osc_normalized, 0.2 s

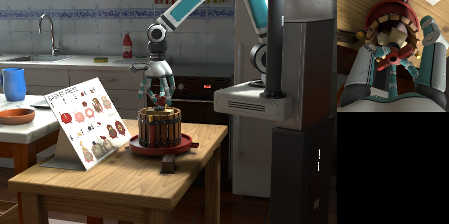R 388 250 212, 0 -3 -100, -19 -98 3, 30, tips 0 -24 145, 89 -29 145, 14 19 145, -13 19 146, -89 -29 145. Base. Camera -782 1650 578, 61 -76 -23, -78 -62 -2

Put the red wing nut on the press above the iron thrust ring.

[0.000, 0.000, 0.000, 0.000, 0.000, 0.000, 0.49, 0.000, -0.203, 0.072, 0.082, -0.026, -0.051, 0.102, 0.168, 0.083, -0.100, 0.163, 0.082, -0.058, -0.019, -0.038, 0.000, 0.000, 0.000]
